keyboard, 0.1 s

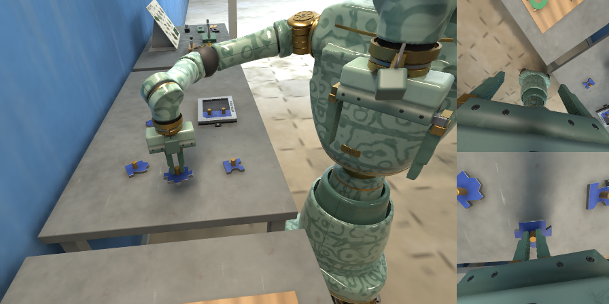R -153 450 549, 0 100 0, 97 0 24, 13. L 194 240 318, 0 100 0, -71 0 71, 110. Base. Camera 516, -2 59 81, 100 4 0

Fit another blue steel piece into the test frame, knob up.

R> d3 r3 w26 q6 x13
